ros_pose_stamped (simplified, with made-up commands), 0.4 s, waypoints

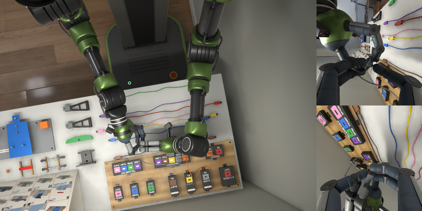R 502 -94 114, 56 38 -74, -83 33 -45, 4, tips 0 -11 129, 12 9 130, -12 12 130. L 506 -92 130, -14 -94 -32, 3 31 -95, 13, tips 0 16 130, 12 -15 131, -12 -14 131. Base. Camera 461 -22 1401, -7 2 -100, 18 98 0
right_pose: {position: {x: 0.5025, y: -0.0936, z: 0.1139}, orientation: {x: -0.578, y: 0.731, z: -0.024, w: 0.362}}
right_gripper: {position: 0.0040}
right_thumb: {thumb_x: 0.0000, thumb_y: -0.0108, thumb_z: 0.1291}
right_index: {index_x: 0.0115, index_y: 0.0086, index_z: 0.1300}
right_middle: {middle_x: -0.0115, middle_y: 0.0119, middle_z: 0.1304}
left_pose: {position: {x: 0.5063, y: -0.0915, z: 0.1296}, orientation: {x: -0.053, y: -0.809, z: 0.583, w: 0.046}}
left_gripper: {position: 0.0129}
left_thumb: {thumb_x: 0.0000, thumb_y: 0.0157, thumb_z: 0.1297}
left_index: {index_x: 0.0115, index_y: -0.0147, index_z: 0.1305}
left_middle: {middle_x: -0.0115, middle_y: -0.0140, middle_z: 0.1306}
base: {forward: 0.0000, left: 0.0000, turn_left: 0.000}

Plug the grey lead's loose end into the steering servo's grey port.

right_pose: {position: {x: 0.5021, y: -0.0935, z: 0.1142}, orientation: {x: -0.578, y: 0.731, z: -0.024, w: 0.362}}
right_gripper: {position: 0.0000}
right_thumb: {thumb_x: 0.0000, thumb_y: -0.0072, thumb_z: 0.1276}
right_index: {index_x: 0.0115, index_y: 0.0079, index_z: 0.1290}
right_middle: {middle_x: -0.0115, middle_y: 0.0060, middle_z: 0.1274}
left_pose: {position: {x: 0.5036, y: -0.0899, z: 0.1292}, orientation: {x: -0.004, y: -0.801, z: 0.598, w: 0.012}}
left_thumb: {thumb_x: 0.0000, thumb_y: 0.0162, thumb_z: 0.1296}
left_index: {index_x: 0.0115, index_y: -0.0146, index_z: 0.1306}
left_middle: {middle_x: -0.0115, middle_y: -0.0142, middle_z: 0.1308}
base: {forward: 0.0002, left: -0.0001, turn_left: 0.000}
